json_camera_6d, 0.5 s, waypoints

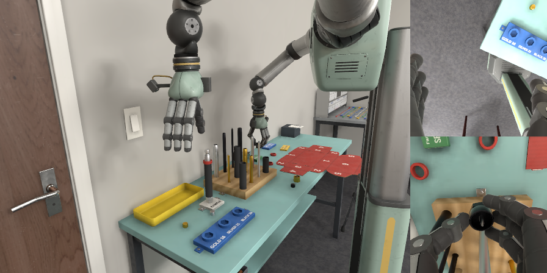R 283 37 1420, 4 97 26, 80 12 -59, 25, tips 0 -19 144, 23 14 145, 0 23 147, -23 14 145. L -34 -3 625, 4 97 26, 32 -25 91, 126, tips 0 76 145, 23 -74 147, 0 -74 147, -23 -74 147. Base. Camera 524, -4 -97 -26
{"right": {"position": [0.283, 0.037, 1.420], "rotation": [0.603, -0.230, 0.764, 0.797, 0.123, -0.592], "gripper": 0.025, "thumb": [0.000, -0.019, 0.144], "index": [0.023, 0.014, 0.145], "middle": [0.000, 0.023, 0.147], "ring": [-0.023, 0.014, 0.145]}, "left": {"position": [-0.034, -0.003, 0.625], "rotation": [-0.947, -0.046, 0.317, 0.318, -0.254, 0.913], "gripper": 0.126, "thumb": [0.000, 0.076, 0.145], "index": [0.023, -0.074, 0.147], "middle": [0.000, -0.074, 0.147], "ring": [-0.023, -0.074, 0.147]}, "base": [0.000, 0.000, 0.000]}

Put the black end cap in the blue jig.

{"right": {"position": [0.313, 0.028, 1.268], "rotation": [0.616, -0.228, 0.754, 0.786, 0.123, -0.605], "gripper": 0.010, "thumb": [0.000, -0.013, 0.142], "index": [0.023, 0.014, 0.145], "middle": [0.000, 0.012, 0.144], "ring": [-0.023, 0.014, 0.145]}, "left": {"position": [-0.035, -0.003, 0.624], "rotation": [-0.947, -0.046, 0.317, 0.318, -0.255, 0.913], "gripper": 0.126, "thumb": [0.000, 0.076, 0.145], "index": [0.023, -0.074, 0.147], "middle": [0.000, -0.074, 0.147], "ring": [-0.023, -0.074, 0.147]}, "base": [0.000, 0.000, 0.000]}
